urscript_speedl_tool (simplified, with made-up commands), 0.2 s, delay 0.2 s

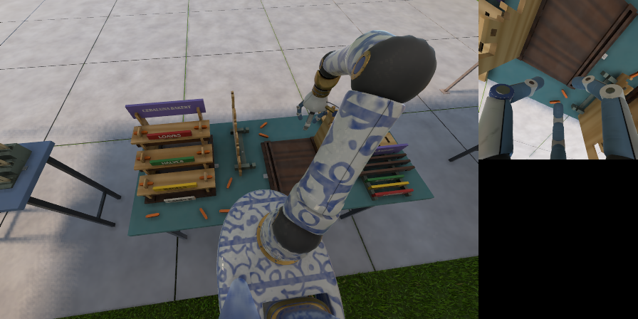R 288 580 518, 2 100 -1, -99 1 -15, 50, tips 0 -33 147, 28 16 146, -28 16 146. Base. Head -7 60. Camera 849, 0 87 50, 100 0 0

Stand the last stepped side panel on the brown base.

speedl(in_tool([-0.091, 0.218, 0.005, -0.01, 0.00, 0.02]), a=5)
rq_move(165)
set_thumb([0.000, 0.000, 0.000])
set_index([0.000, 0.000, 0.000])
set_middle([0.000, 0.000, 0.000])
set_base([0.000, 0.000, 0.00])
set_head([0.00, 0.00])
